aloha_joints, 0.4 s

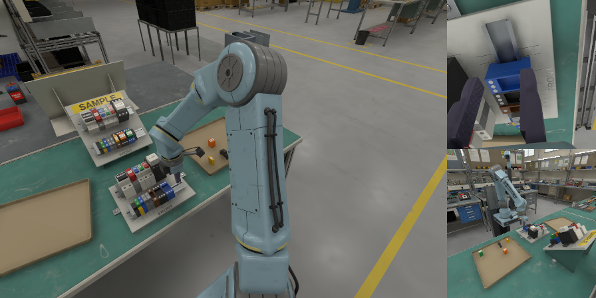R joints 41 31 43 119 -45 48 -79, 484 -57 92, 1 -1 -100, -100 0 -1, 38. Torso joints 518. Base. Camera 5 131 654, 58 -48 -66, -63 -77 0
[0.707, 0.539, 0.752, 2.080, -0.789, 0.843, -1.382, 0.53, 0.518, 0.000, 0.000, 0.000]

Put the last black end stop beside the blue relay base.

[0.887, 0.607, 0.748, 1.937, -0.824, 0.947, -1.644, 0.44, 0.518, 0.000, 0.000, 0.000]
